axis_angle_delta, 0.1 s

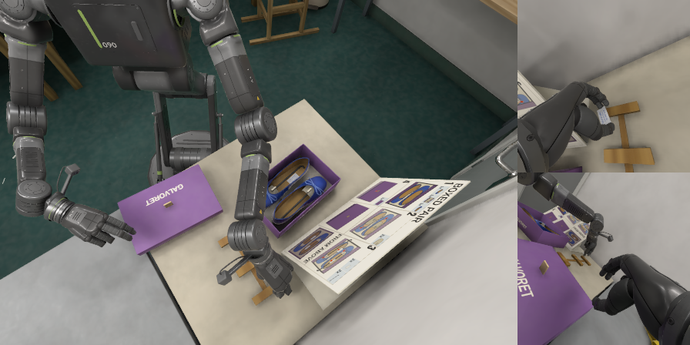R 518 0 133, 21 54 -82, 29 76 58, 46, tips 15 16 124, 24 78 125, 6 78 126, -10 40 66, -21 39 59. L 633 396 50, 6 -5 -100, -63 -78 0, 36, tips 15 -20 125, 24 -71 125, 6 -72 126, -10 -41 64, -21 -39 58. Base. Camera 689 354 902, -42 1 -91, -1 100 1

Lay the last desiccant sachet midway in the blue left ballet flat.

right position: 0.0 0.0 0.0; gripper: 4.7; thumb: 0.0 0.0 0.0; index: 0.0 0.0 0.0; middle: 0.0 0.0 0.0; ring: 0.0 0.0 0.0; little: -0.1 0.0 -0.1
left position: -2.9 -1.2 2.6; rotation: 0.08 0.22 0.97 13.4; gripper: 3.3; thumb: 0.0 -0.2 0.0; index: 0.0 0.1 0.0; middle: 0.0 0.2 -0.1; ring: 0.0 0.1 0.1; little: 0.1 0.0 -0.1
base: 0.0 0.0 0.0
